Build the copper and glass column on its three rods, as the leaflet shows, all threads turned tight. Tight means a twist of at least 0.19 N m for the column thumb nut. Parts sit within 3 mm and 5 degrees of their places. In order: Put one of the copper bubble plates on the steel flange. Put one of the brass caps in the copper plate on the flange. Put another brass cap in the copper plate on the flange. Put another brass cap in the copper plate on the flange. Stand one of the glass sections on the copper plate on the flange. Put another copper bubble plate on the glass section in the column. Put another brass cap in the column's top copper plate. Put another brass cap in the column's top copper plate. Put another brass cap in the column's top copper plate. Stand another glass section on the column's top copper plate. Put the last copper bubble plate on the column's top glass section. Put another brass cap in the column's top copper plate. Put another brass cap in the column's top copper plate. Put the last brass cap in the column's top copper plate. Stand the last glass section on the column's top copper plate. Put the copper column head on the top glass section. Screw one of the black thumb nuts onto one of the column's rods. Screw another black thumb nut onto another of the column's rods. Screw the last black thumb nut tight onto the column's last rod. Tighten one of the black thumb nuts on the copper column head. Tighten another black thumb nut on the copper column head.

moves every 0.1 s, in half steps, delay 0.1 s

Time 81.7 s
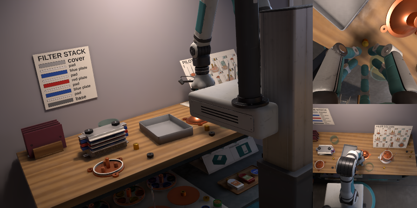C516 R540598563500600500597500524033t500475647i523493647m514520647r486520647l477493647e560449513

hold
R501518498
R501538498
R502556501
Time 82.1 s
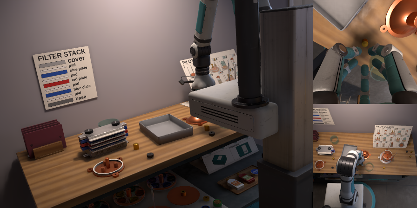C516 R540600563500600500597500524033t500475647i523493647m514520647r486520647l477493647e559450515

R502564501
R503564499
R503556499
R503544499
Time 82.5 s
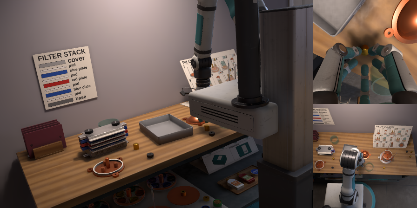C516 R540613563500600500597500524033t500475647i523493647m514520647r486520647l477493647e555457526

R501532498
R501516498
R501504498
hold
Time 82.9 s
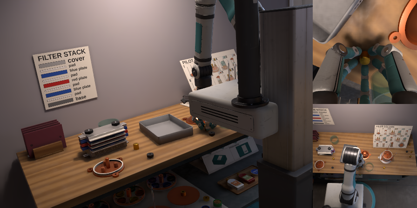C516 R540621563500600500597500524033t500475647i523493647m514520647r486520647l477493647e552462532

hold
Rt500504500i497501500m498497500r502497500l503501500
R503498499500502500500t500505500i495501500m497496500r503496500l505501500
Rt500505500i495501500m497496500r503496500l505501500
Rt500505500i495502500m497496500r503496500l505502500
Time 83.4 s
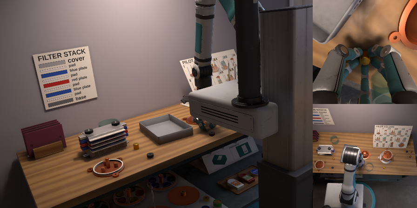C516 R540621563500600500597500523026t500479647i520493647m512517647r487517647l480493647e552462532

Rt500504498i495502497m497495497r503496497l505502497
Rt500512494i484505491m490486491r510486491l516505491
Rt500514492i481506488m488483488r512483488l519506488
R501496498500502500500t500516491i478507486m486482486r514481486l522507486
